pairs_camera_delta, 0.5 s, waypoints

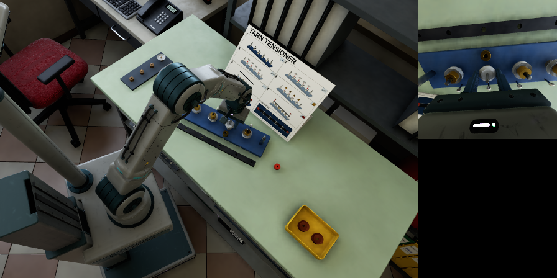R 89 -65 1148, -7 45 89, -88 -45 16, 38. Base. Camera 1040, 7 -45 -89

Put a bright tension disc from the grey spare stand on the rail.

position x=-1 y=+5 z=+8 rotation rx=+0.1 ry=+0.0 rz=+0.0 grip=+14 | base forward=+0 left=+0 turn_left=+0.0
